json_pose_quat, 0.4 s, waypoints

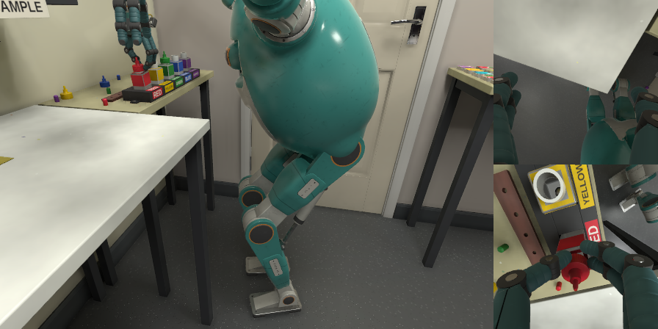R 439 -115 904, -1 -2 -100, -86 51 0, 13, tips 0 -13 142, 12 13 144, -12 21 146. L 356 239 1016, 0 0 -100, 0 -100 0, 126, tips 0 75 145, 12 -74 147, -12 -74 147. Base. Camera 210 879 1056, -9 -88 -46, -100 10 1
{"right": {"position": [0.439, -0.115, 0.904], "rotation": [0.012, 0.494, -0.869, 0.006], "gripper": 0.013, "thumb": [0.000, -0.013, 0.142], "index": [0.012, 0.013, 0.144], "middle": [-0.012, 0.021, 0.146]}, "left": {"position": [0.356, 0.239, 1.016], "rotation": [0.001, -1.000, -0.001, -0.001], "gripper": 0.126, "thumb": [0.000, 0.075, 0.145], "index": [0.012, -0.074, 0.147], "middle": [-0.012, -0.074, 0.147]}, "base": [0.000, 0.000, 0.000]}

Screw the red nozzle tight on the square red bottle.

{"right": {"position": [0.446, -0.107, 0.912], "rotation": [0.002, 0.498, -0.867, 0.004], "gripper": 0.042, "thumb": [0.000, -0.031, 0.146], "index": [0.012, 0.027, 0.147], "middle": [-0.012, 0.027, 0.147]}, "left": {"position": [0.358, 0.240, 1.015], "rotation": [0.000, -1.000, -0.001, 0.000]}, "base": [0.000, 0.000, 0.001]}
